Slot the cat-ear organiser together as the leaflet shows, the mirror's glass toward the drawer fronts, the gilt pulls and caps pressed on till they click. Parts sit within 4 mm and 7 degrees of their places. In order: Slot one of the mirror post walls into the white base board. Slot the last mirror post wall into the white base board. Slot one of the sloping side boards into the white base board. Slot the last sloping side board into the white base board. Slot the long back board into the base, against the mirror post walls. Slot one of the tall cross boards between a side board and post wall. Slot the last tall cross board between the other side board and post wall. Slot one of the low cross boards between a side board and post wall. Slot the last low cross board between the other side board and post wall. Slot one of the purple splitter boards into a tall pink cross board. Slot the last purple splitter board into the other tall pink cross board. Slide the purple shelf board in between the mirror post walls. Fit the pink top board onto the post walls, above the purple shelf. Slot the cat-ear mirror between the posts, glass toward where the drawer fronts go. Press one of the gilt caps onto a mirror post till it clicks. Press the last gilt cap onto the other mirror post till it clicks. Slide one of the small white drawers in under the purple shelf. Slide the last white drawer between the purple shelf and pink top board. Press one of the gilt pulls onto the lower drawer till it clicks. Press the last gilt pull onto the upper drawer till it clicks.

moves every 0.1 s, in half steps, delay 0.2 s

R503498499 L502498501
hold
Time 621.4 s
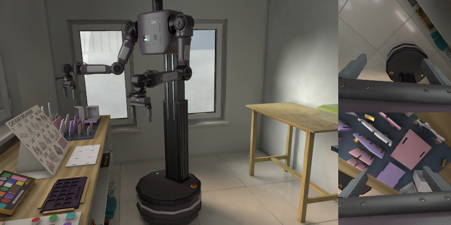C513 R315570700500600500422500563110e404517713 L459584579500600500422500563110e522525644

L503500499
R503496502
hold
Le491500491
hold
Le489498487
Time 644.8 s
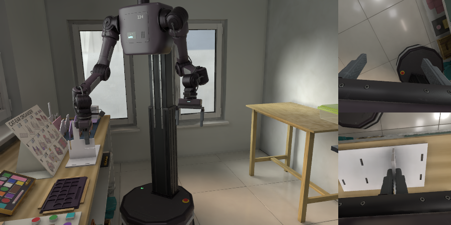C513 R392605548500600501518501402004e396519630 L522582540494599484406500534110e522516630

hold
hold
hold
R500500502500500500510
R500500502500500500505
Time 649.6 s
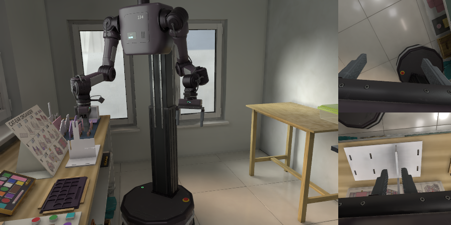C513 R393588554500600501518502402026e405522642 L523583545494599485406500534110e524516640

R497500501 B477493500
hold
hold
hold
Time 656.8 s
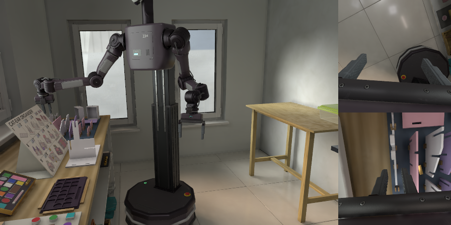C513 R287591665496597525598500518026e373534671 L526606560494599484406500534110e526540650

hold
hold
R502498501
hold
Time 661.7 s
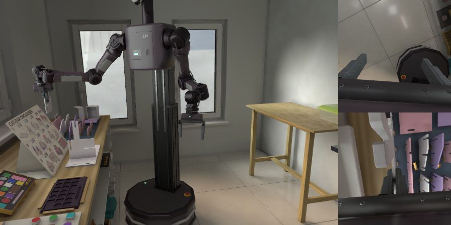C513 R288569665495597525599500517004e369529682 L526606560494599484406500534110e526540650

R503498502
hold
B500501501
B499509506
B498523515
B497537524
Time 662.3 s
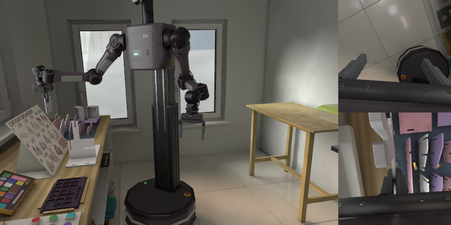C513 R288569664495597525598500518004e370529681 L527606560495599484406501533110e528540650

B497548531
B496554535
B496554535
B496547531
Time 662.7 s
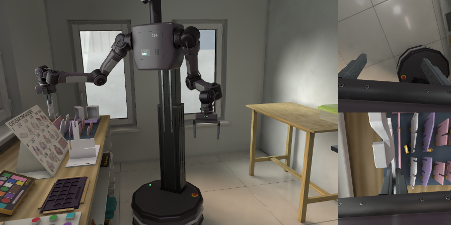C513 R308568638493597525596501526004e386529664 L554606556496599484403500525110e546540646

B497535523
B499519513
hold
hold
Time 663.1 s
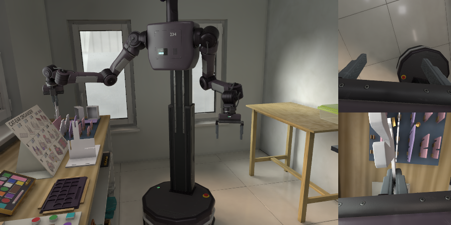C513 R325568620490596525594501533004e401529650 L577606556497599483402499518110e561540645

hold
hold
hold
hold
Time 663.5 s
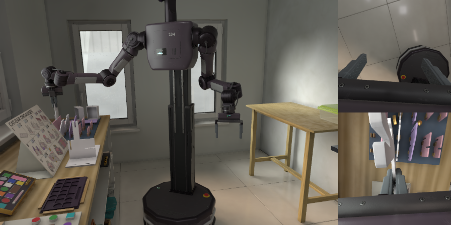C513 R322569620492597524594500533004e400529650 L574606556498599483402501518110e561540645

hold
hold
hold
hold
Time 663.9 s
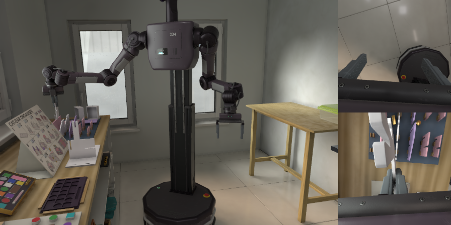C513 R323569620491597524594500533004e401529650 L576606556497599483402500518110e561540645

R519504491500490500500
R537514477500480500500
R554524466500468500500
R564528455500460500500
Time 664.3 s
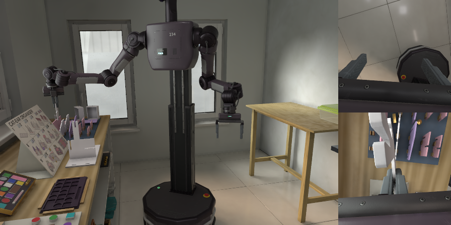C513 R327571618489597524592500540004e403532651 L575606556497599483402500518110e561540645

R572534449500456500500
R572536447500454500500
R575536446500452500500
R575536446500452500500
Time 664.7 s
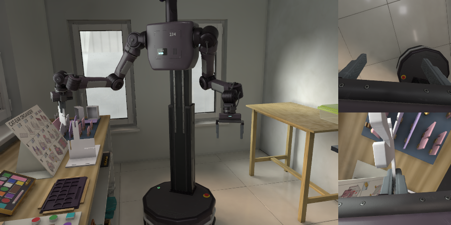C513 R341578607482597519574500568004e413538654 L575606556497599483402500518110e561540645

R575536446500454500500
R576536445500454500500
R576536445500454500500
R576536445499452499500
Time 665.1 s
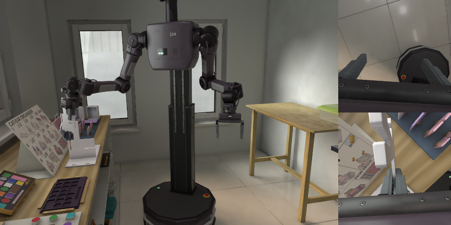C513 R357587594476596512545500589004e424543655 L575606556497599483402500518110e561540645

R576536445499452499500
R575536446499454501500
R572534449499456501500
R566530452500458500500
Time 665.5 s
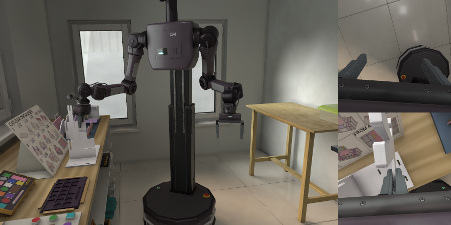C513 R374595582474596503510500599004e434546655 L576606556497599483402500518110e561540645

R551524463500468500500
R535516478499480499500
R521508487499488499500
R512504492500492500500
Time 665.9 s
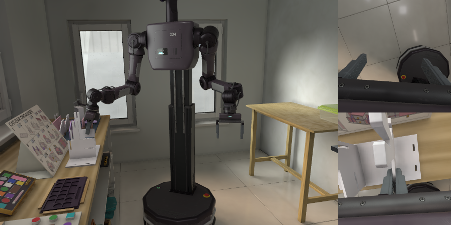C513 R385601573474596496486500599004e439548654 L576606556497599483402500518110e561540645

hold
R501500501
hold
hold
hold
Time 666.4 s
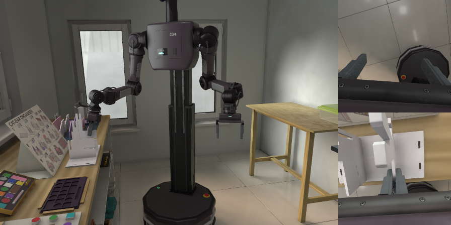C513 R387602572474597495482500598004e440548654 L576606556497599483402500518110e561540645

hold
hold
R499498501
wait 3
R501502501
R501504501
R500506500
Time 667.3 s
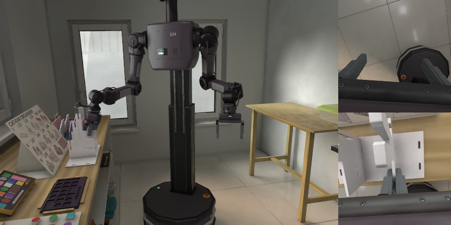C513 R386602572474597495482500598004e440548654 L576606556497599483402500518110e561540645

R500504500
R501504501
R501504501
R501504501
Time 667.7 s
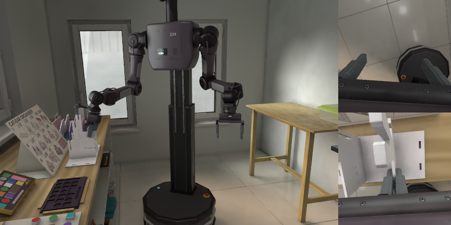C513 R386603572474596495482500598004e440548654 L576606556497599483402500518110e561540645

R501502501
R501504501
R500504503
hold
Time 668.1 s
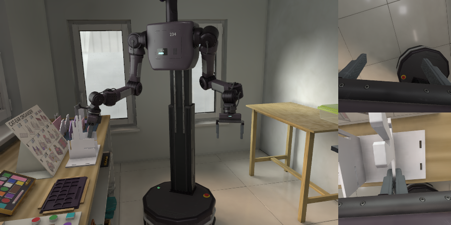C513 R387604572474596495482500598004e441548653 L576606556497599483402500518110e561540645

hold
hold
R501502501
R501504501
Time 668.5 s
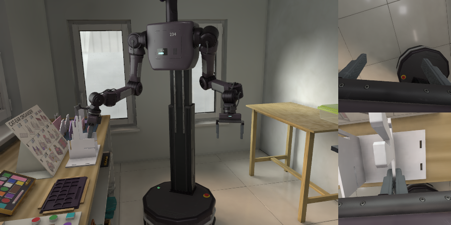C513 R387605572474596495482500598004e441548653 L576606556497599483402500518110e561540645

R501504501
R500502503
hold
hold
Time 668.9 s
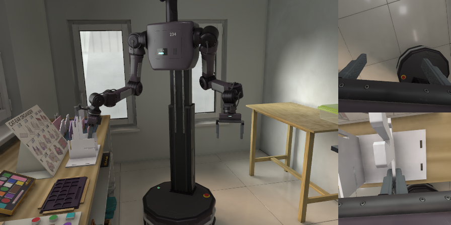C513 R387605572474596495482500598004e441548653 L576606556497599483402500518110e561540645

R501502501500500500510
R501502501500500500505
hold
hold
hold
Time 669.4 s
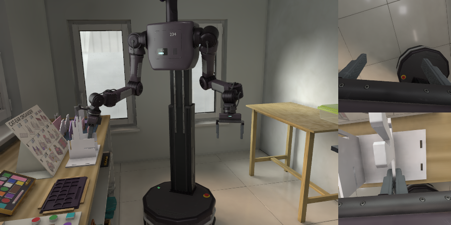C513 R387606572474597495482500598004e442548653 L576606556497599483402500518110e561540645

hold
R499498501500500500518
hold
hold
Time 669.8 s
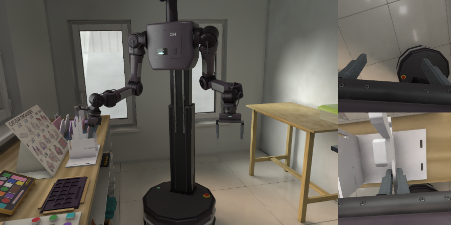C513 R387606572474597495482500598008e442548653 L576606556497599483402500518110e561540645

R501498501
hold
hold
hold
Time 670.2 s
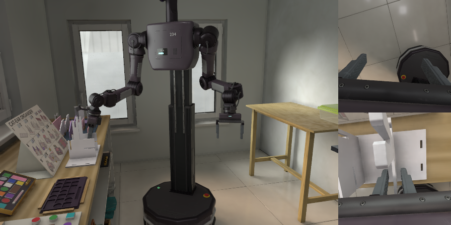C513 R387606572474597496482500598026e441548653 L576606556497599483402500518110e561540645

hold
R500478503
R500452503
R500426500
R501410501
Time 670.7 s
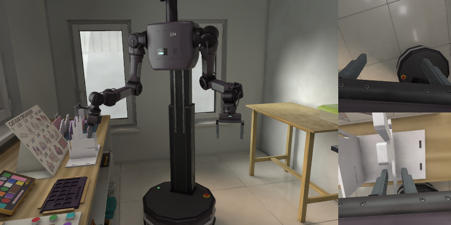C513 R387601572474597495482500598026e439548654 L576606556497599483402500518110e561540645

R499400501
R494398500500504500500
R476408494500518497500
R451426488500532497500
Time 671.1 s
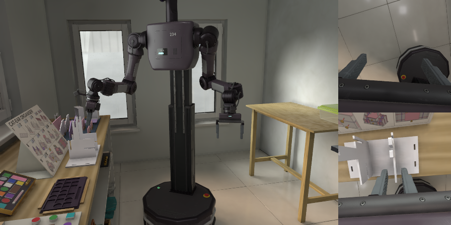C513 R386583572474596495482500598026e431546656 L576606556497599483402500518110e561540645

R429454480500546497500
R416480476498554496500
R413494473498558496500
R418498476498556496500
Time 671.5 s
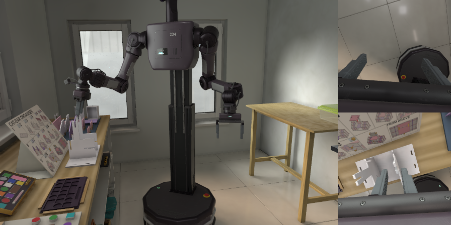C513 R372570568476597503515501599026e417541644 L576606556497599483402500518110e561540645

R433498481498546496500
R453498489499532499500
R477498495499516501500
R494498500
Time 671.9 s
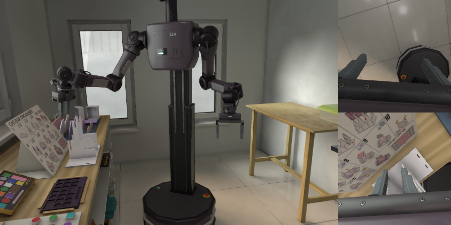C513 R357570563482598510548500587026e411535630 L575606556497599483402500518110e561540645

hold
R501498501500500500500
hold
hold
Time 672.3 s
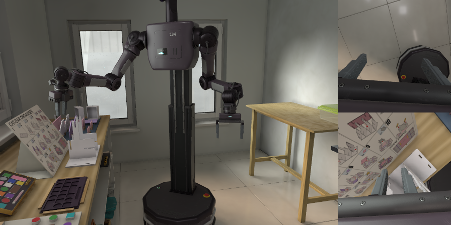C513 R356570563482598510550500586026e411534630 L576606556497599483402500518110e561540645

hold
hold
B501501498
B506503490
B513506479
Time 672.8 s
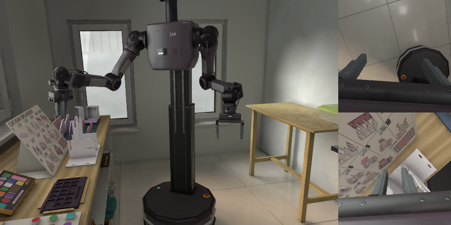C513 R355570563482598510550500586026e411534629 L575606556497599483402500518110e561540645

B520508469
B526511459
B531513450
B536515442
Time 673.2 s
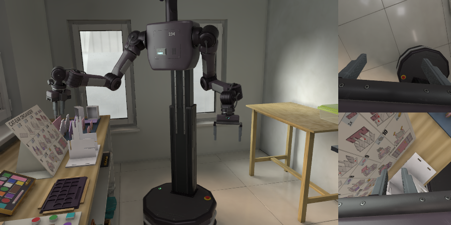C513 R349570569483598512558500581026e410534629 L567606541496599483404500527110e561540631

B540517435
B544518429
B547518425
B548519423
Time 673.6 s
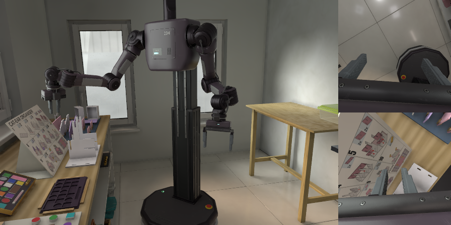C513 R337569583486598515573500569026e409534630 L546606513492599485411500545110e558540603

B548519422
B549519422
B548518424
B545518428
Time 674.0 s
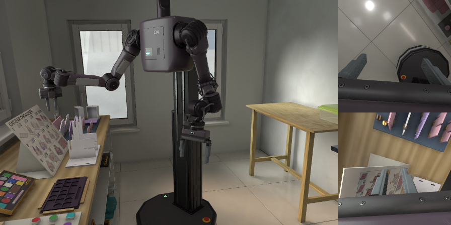C513 R327570602490598518587500549026e408534632 L513606485489599487424500565110e545540570

B542517433
B537515439
R504498502 B533513447
B527512456
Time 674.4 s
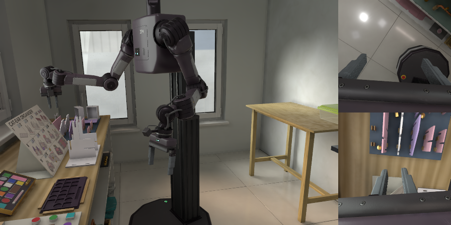C513 R322570619493598520595500533026e407534633 L483606469487599489437500578110e533540549

B521510465
B515507475
B509504486
hold
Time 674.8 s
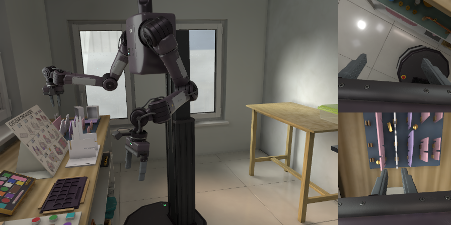C513 R320570631496598520598500520026e407535634 L461606462486599491448500585110e518540532

hold
hold
hold
hold
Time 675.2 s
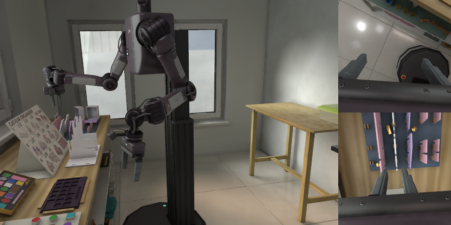C513 R321570632496598520598500519026e407534634 L460606462485599491449500586110e517540531

R502520500
R504542504 L502500500
R507564505
R504578504
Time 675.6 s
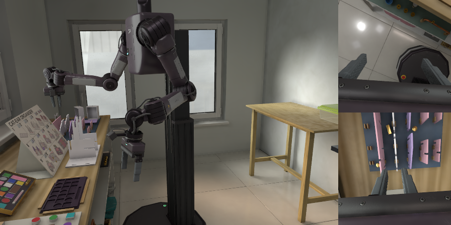C513 R320574633496598520598500519026e408536632 L459606461486599491449500586110e517540531

R504586504
R504582502
R502562502500502502500
R502540502
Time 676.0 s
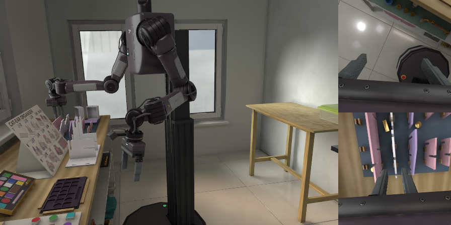C513 R321593633496598520598500519026e410538625 L459606462486599491449500586110e517540531

R502524502
R504514500
R502504500
R502500500
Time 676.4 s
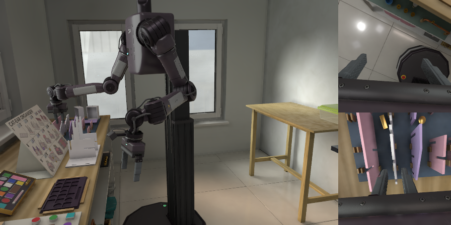C513 R321600634496598520598500518026e411539622 L459606462485599491449500586110e517540531

hold
hold
R502512502
R502526502
R502530500
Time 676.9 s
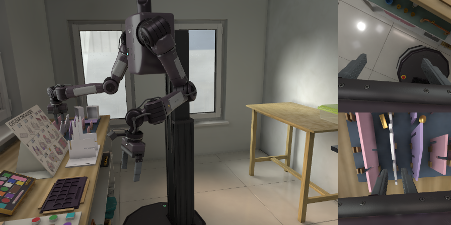C513 R321601634496598520598501518026e411539622 L459606462485599491449500586110e517540531

R502528500500500500500
R502528500
R502526500
R502514500
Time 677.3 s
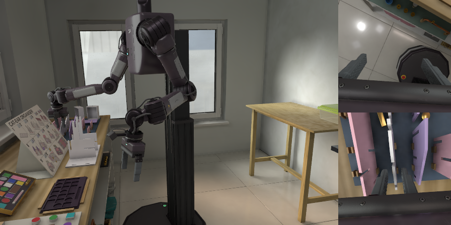C513 R321608634496598520598500518026e410539619 L459606462485599491449500586110e517540531

hold
R502498500
R502498500500500500474
hold
hold
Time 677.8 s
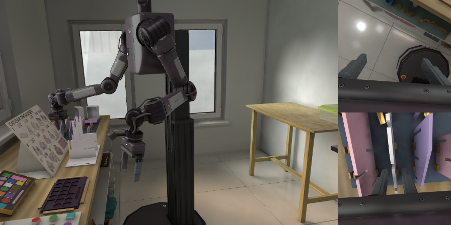C513 R321610634496598520598500518026e409538618 L459606462485599491449500586110e517540531

hold
hold
hold
R502496500
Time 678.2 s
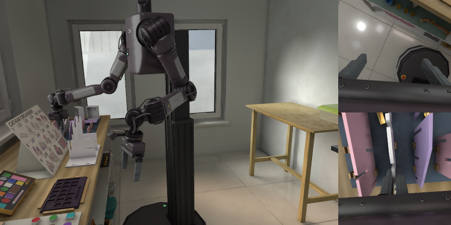C513 R321610634496598520598500518004e409538618 L459606462486599491449500586110e517540531

R502480500
R502464502
R504454502
R504454500
R502470498
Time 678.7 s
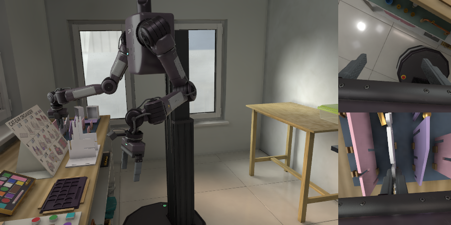C513 R321606634496598520598500518004e410539620 L459606462486599491449500586110e517540531

R502488500
hold
hold
R502476500
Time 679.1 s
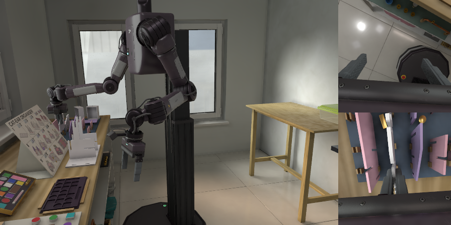C513 R321600634496598520598500518004e410539622 L459606462486599491449500586110e517540531

R506452497500498500500
R521438488500492500500
R543438471500484500500
R566458455500474500500
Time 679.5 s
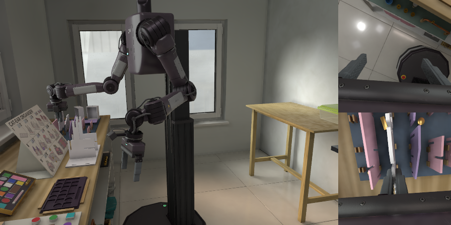C513 R322593633496598520598500519004e412539626 L459606462486599491449500586110e517540531

R582480443500466498500
R588490438500464498500
R588490438500464498500
R588490438500464498500
